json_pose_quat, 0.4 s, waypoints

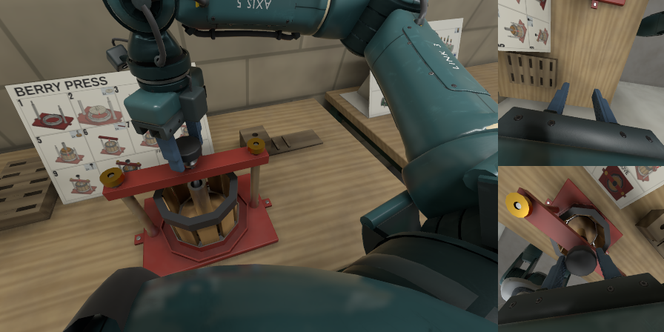R 375 -67 243, 0 0 -100, 69 -72 0, 55. L 460 309 289, 1 -1 -100, -97 25 -1, 44. Base. Head -28 47. Camera 99 -38 485, 60 -32 -74, -47 -88 0
{"right": {"position": [0.375, -0.067, 0.243], "rotation": [0.000, 0.928, 0.373, 0.002], "gripper": 0.055}, "left": {"position": [0.460, 0.309, 0.289], "rotation": [0.000, -0.612, 0.791, -0.004], "gripper": 0.044}, "base": [0.000, 0.000, 0.000], "head": [-0.494, 0.826]}

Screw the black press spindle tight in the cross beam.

{"right": {"rotation": [0.001, 1.000, 0.020, 0.002], "gripper": 0.038}, "left": {"position": [0.460, 0.308, 0.289]}}
